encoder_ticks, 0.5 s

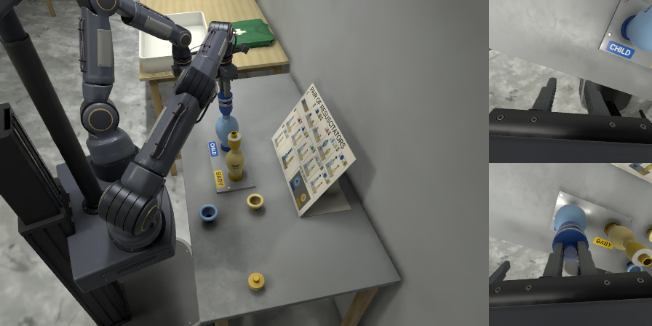R joints -40 71 21 37 -33 90 44, 493 209 1008, 1 1 -100, 17 -98 -1, 20. L joints 0 18 -25 105 -14 51 -16, 401 379 942, 1 0 -100, 0 -100 0, 42. Torso joints 508. Base. Camera 94 -796 1749, 30 63 -72, 90 -44 -1
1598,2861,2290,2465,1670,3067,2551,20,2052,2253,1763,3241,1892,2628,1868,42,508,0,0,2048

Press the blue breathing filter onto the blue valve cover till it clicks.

1595,2863,2288,2454,1672,3079,2547,9,2051,2252,1763,3240,1891,2631,1868,42,507,0,0,2048
